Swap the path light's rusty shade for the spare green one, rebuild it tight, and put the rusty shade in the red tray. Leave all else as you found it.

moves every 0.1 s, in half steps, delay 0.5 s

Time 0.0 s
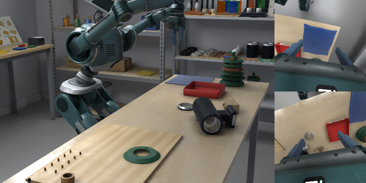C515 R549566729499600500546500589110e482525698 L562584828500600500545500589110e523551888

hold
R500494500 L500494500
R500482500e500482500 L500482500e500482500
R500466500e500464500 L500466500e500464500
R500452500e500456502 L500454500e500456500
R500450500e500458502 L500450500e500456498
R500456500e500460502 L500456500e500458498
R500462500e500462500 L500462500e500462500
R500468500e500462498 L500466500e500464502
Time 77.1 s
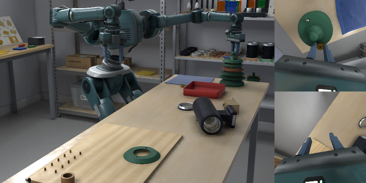C515 R472579663500600500591499542061e407533699 L646598805500600500425500566024e597543861

L500500500500432502500
hold
L500500500500496500500
hold
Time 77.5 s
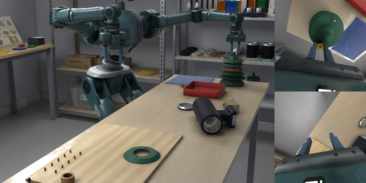C515 R472579663500600500591499542061e407533699 L646598805501600500400501494024e597542861

hold
L502498500500550500510
L502498500500600500506e498500502
L500496500498616498500
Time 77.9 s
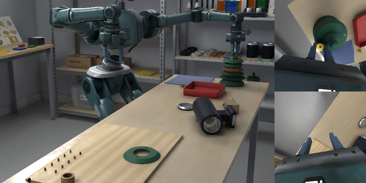C515 R472579663500600500591500542061e407533699 L646598805500600501411501454024e597542861

L498496500500618498500
L500498500500616498500e500502502
L500502500500618500500
L500500500500618500500
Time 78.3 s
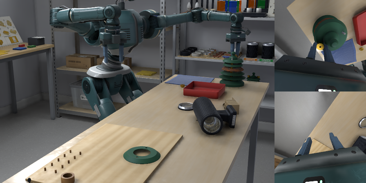C515 R472579663500600500591500542061e407533699 L646598805500600501402500479029e597542861

L500500500500616498500e500498500
L500500500500616498500
L500500500500618498500
L500502500500618498500
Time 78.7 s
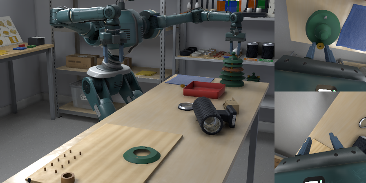C515 R472579663500600500591499542061e407533699 L646597805501600499430501572030e597543862

L500500500500616498500e502498496
L500500500502618498500
L500500498500618498500
L500502500500618500500
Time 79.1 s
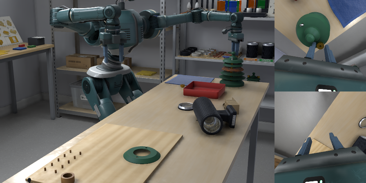C515 R472579663500600500591500542061e407533699 L646597805500600499501501600030e597543862

L500500502500618498500e500498500
L498500500500616498500
L500500500500618498500
L502500500500616498500e500500498
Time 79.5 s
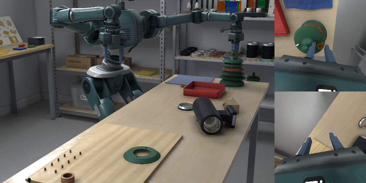C515 R472579663500600500591499542061e407533699 L646597805500600500579500561030e597544861

L500500500500618498500
L498500500500618498500
L500502500500618498500e500500500
L500502500500616498500
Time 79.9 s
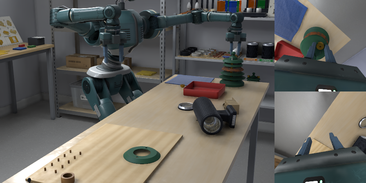C515 R472579663500600500591499542061e407533699 L646597805500600500594500466030e597545861

L500502500500616498500
L500504500500618498500
L500506500502610500500e498498500
L500504500502568500500
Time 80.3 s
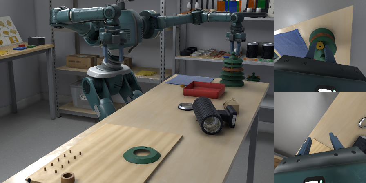C515 R472579663500600500591500542061e407533699 L646598805500600500531500405030e597545861

L498502500500522500500
hold
hold
L498502500502450502484
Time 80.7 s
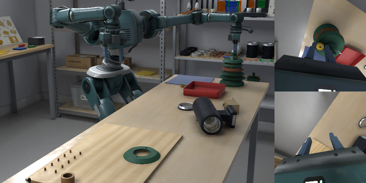C515 R472579663500600500591500542061e407533699 L646598805500600500447500415030e597545861

L498502500502400502500
L500502500500384502500
L500500500500382502500e500494498
L500500500500382502500
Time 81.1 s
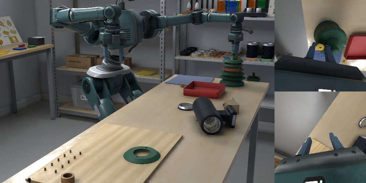C515 R472579663500600500591500542061e407533699 L646598805501600500439500421030e597545861

L500500500500384500500
L500500500500384502500e498496502
L500500498500384502500
L500498498500382502500
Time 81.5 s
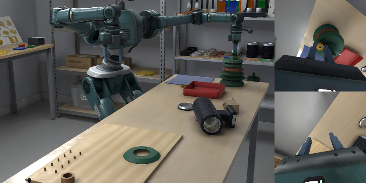C515 R472579663500600500591500542061e407533699 L646598805500600500506500400024e597545861

L500498498500382502500
L500498498500384502500e500496498
L500498498498382502500
L500498498498382502500e500494500
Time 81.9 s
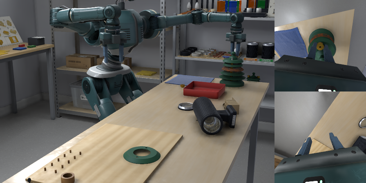C515 R472579663500600500591500542061e407533699 L646598805500600500588500452024e597544861

L502496498498382502500
L502496498498384502500
L502496498498382502500e500494498
L502496498498382502500
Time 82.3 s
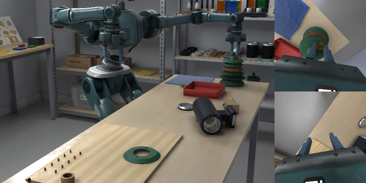C515 R472578663500600500591499542061e407533699 L646598805500600500596500528024e597544861

L502494498498382500500
L502494500498380500500
L502494500498382500500e500492500
L502494500500382500500
